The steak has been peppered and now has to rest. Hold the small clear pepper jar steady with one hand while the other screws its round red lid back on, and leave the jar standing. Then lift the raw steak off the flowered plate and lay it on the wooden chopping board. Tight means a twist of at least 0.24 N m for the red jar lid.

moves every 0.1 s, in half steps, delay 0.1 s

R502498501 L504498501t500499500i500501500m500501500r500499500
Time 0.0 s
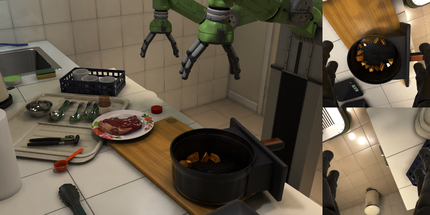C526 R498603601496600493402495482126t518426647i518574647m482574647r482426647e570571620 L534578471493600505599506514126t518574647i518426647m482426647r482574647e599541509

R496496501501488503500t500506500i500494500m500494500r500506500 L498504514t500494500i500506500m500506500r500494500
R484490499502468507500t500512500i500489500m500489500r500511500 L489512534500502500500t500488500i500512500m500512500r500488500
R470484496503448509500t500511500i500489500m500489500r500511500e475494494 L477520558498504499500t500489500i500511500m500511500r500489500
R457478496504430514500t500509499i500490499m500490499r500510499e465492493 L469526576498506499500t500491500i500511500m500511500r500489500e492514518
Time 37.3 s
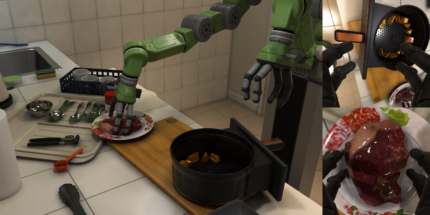C526 R461640514472596492474500596103t518440647i518560647m482559647r482440647e535569571 L569591455477594474414468461070t519543646i518457646m482457646r482543647e622583515

hold
hold
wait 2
R504496506
hold
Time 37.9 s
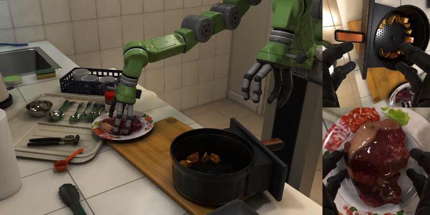C526 R461640514472596492474500596103t518440647i518560647m482559647r482440647e535569571 L569591455477594474414468461070t519543646i518457646m482457646r482543647e622583515

hold
hold
R503502505
R503506505
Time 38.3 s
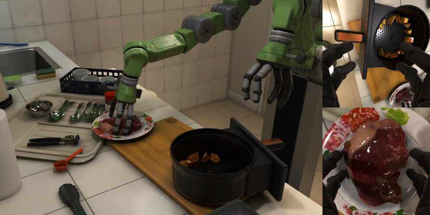C526 R461640514472596492474500596103t518440647i518560647m482559647r482440647e535570571 L569591455477594474414468461070t519543646i518457646m482457646r482543647e622583515

R503508503
R503510503
R503510503
R503514505
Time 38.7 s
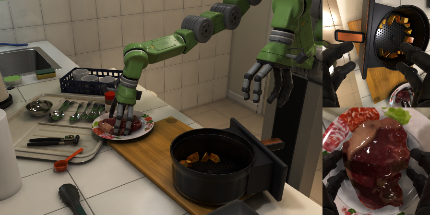C526 R461641514472596492474501596104t518440647i518560647m482559647r482441647e535570571 L569591455477594474414468461070t519543646i518457646m482457646r482543647e622583515

R503498503
Rr500498500
hold
R503498503
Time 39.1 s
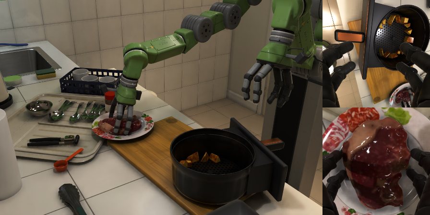C526 R461641514472596492474501596104t518440647i518560647m482559647r482441647e535569571 L569591455477594474414468461070t519543646i518457646m482457646r482543647e622583515

hold
hold
R504502506t500505500i500496500m500497500r500503500
R504504506501498503500t500510500i500490500m500491500r500509500
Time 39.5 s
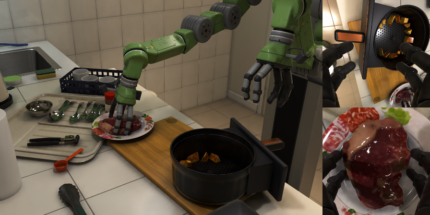C526 R461641514472596492474501596104t518440647i518560647m482559647r482441647e535569571 L569591455477594474414468461070t519543646i518457646m482457646r482543647e622583515

R504506506t500511500i500488500m500489500r500511500
R504508506502500501500t500509500i500488500m500489500r500512500
R503508505t500508500i500499500m500489500r500513500
R503508505t500495500m500488500r500513500
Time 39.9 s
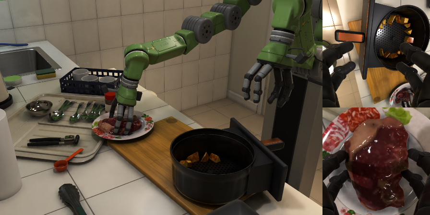C526 R461642514471595492473500596091t518448646i518555646m482550647r482448646e535570571 L569591455477594474414468461070t519543646i518457646m482457646r482543647e622583515

Rm500488500r500501500
Ri500498501m500488500
Rm500488500
Rm500488500
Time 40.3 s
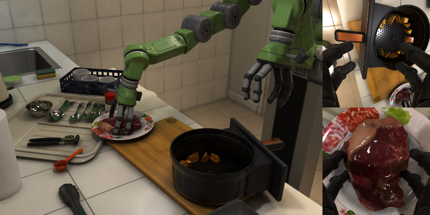C526 R461642514471595493473499596099t518442646i518558646m482547646r482448646e535569571 L569591455477594474414468461070t519543646i518457646m482457646r482543647e622583515

Ri500499500m500488500r500502501
Rm500488500
Rt500503500m500497500
Rt500515501i500483502m500485499r500517501
Rt500525499i500468499m500471495r500532497
Rt500531497i500457495m500459490r500544493
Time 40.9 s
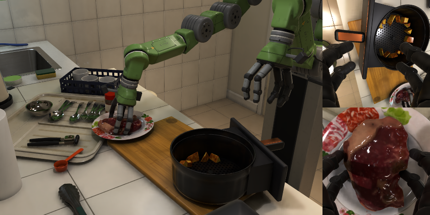C526 R461642514471595492473499596094t518446647i518556647m482545647r482448646e535569571 L569591455477594474414468461070t519543646i518457646m482457646r482543647e622583515

Rt500528496i500460493m500462489r500541491
Rt500526495i500464492m500466489r500538490
Rt500528493i500464489m500466487r500539488
Rt500529492i500464488m500471489r500534489
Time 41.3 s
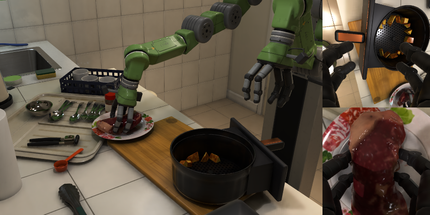C526 R461642513471595492473500596057t518462646i518536647m482521643r482470644e535570571 L569591454477594474414468461070t519543646i518457646m482457646r482543647e622583515

Rt500525493i500467488m500482495r500524492
Rt500515497i500482495m500494502r500510499
Rt500508499i500492499m500499503r500504501
Rt500504500i500496500m500500503r500501502
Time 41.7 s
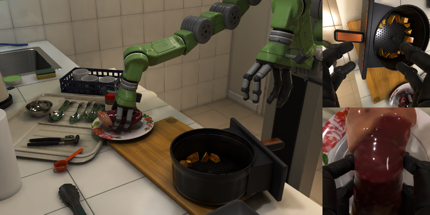C526 R461644514471596493473500596020t518481643i518517642m482502639r482491640e535570571 L569591455477594474414468461070t519543646i518457646m482457646r482543647e622583515

Rt500504500i500497500m500501502r500499502
Rt500503500i500497500m500502502r500497502
Rt500503500i500496500m500503503r500496503
Rt500503499i500495499m500503502r500496502
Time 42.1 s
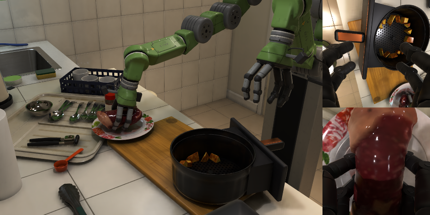C526 R461643514471595493473500596033t518477646i518526646m482507643r482489643e535570571 L569591455477594474414468461070t519543646i518457646m482457646r482543647e622583515

R505502504t500504499i500494499m500504502r500496502
Ri500494499
Rt500505499m500503502r500497502
Ri500493499
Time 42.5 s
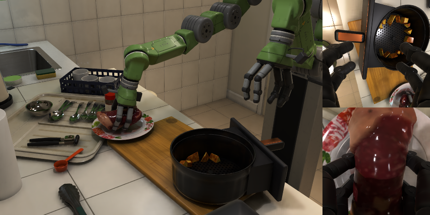C526 R461642514471595492473500596043t518472647i518532647m482511644r482484644e535570571 L569591455477594474414468461070t519543646i518457646m482457646r482543647e622583515

R503500505r500497502
R503488505i500492499
R505474504t500506499i500492499m500501501
R504454501m500499500
R511444497500498500500
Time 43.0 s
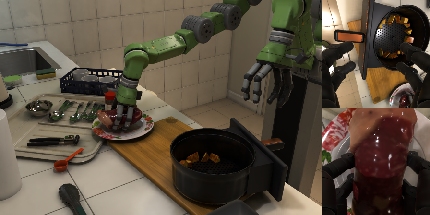C526 R461641514472596493473499596047t518471648i518534648m482516647r482478647e536570571 L569591454477594474414468461070t519543646i518457646m482457646r482543647e622583515

R528446492500494500500
R546460481500490500500
R565474469500486500500
R581488457501484498500
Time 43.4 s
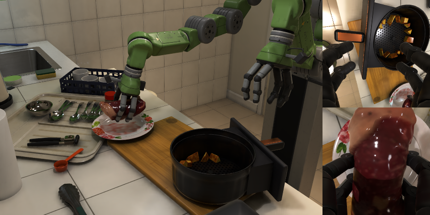C526 R466631511472595491469500595048t518471648i518535648m482516647r482477647e539571572 L569591455477594474414468461070t519543646i518457646m482457646r482543647e622583515

R592494452501480498500
R597496450500478500500
R597498450500478500500
R594500451500478500500
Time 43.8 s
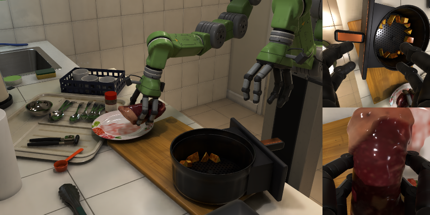C526 R485630500473596487456500590048t518471648i518535648m482516647r482477647e549576570 L569591454477594474414468461070t519543646i518457646m482457646r482543647e622583515

R588504455500480500500
R576514462501484498500
R556524472501488498500
R537536485500492500500
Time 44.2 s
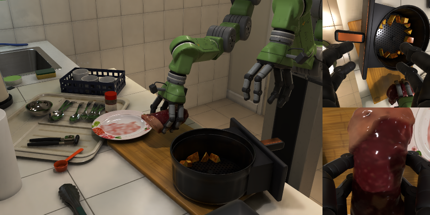C526 R503632490475596484443499582048t518471648i518535648m482517647r482477647e558578566 L569591455477594474414468461070t519543646i518457646m482457646r482543647e622583515

R519540494498496499500
R506536502498498499500
R501524504
R501514504
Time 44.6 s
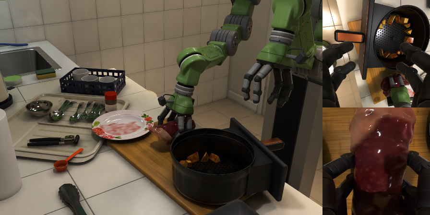C526 R508640487476596483440499580048t518471648i518535648m482517647r482477647e560582566 L569591454477594474414468461070t519543646i518457646m482457646r482543647e622583515

hold
hold
hold
hold
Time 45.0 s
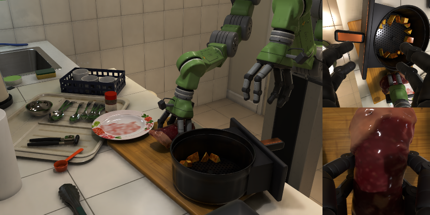C526 R508643487476596483440499580048t518471648i518535648m482517647r482477647e560583566 L569591454477594474414468461070t519543646i518457646m482457646r482543647e622583515

hold
hold
R499496504
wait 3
R501500504t500505499i500492499m500499500r500502500
R501502504t500493500i500503500m500514502r500489501
Rt500478500i500518500m500533501r500472501
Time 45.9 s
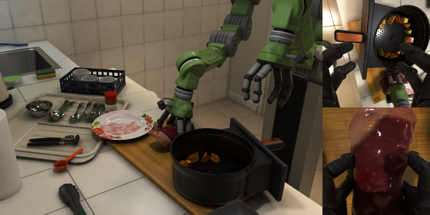C526 R508643487476596483440500580049t518470648i518535648m482517647r482477647e560583566 L569591455477594474414468461070t519543646i518457646m482457646r482543647e622583515

Rt500474498i500522498m500539499r500466499
Rt500480498i500516498m500535497r500471497
Rt500488498i500509498m500527495r500480496
Rt500497499i500503499m500515496r500487496
